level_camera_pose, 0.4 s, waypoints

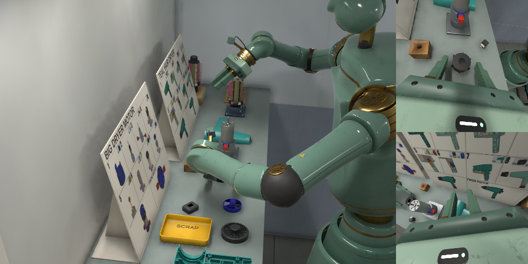R 81 673 1662, -74 61 -28, -35 0 94, 24. L 89 809 1326, 27 62 73, 94 0 -34, 63. Base. Camera 851, 1 46 89, 100 -3 0
R520668666426561472465500594024 L522702581527562573594500466063 B500500500

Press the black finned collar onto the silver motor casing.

L524708585526562574594500467063
